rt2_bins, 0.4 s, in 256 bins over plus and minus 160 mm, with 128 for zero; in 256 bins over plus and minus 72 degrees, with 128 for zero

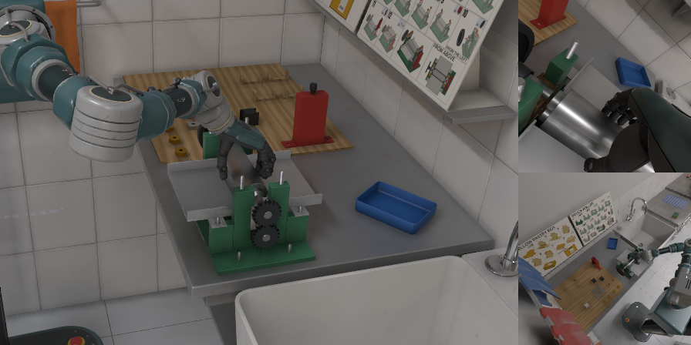R 459 -253 962, 0 0 -100, 100 2 0, 64, tips 15 8 125, 21 86 126, 4 86 125, -12 87 122, -27 88 109. Base. Camera -12 -1479 1739, 33 79 -51, 93 -35 6

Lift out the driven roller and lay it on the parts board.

0 128 128 128 128 128 128 108 128 130 128 128 122 128 128 122 128 128 123 128 128 125 128 128 128 128
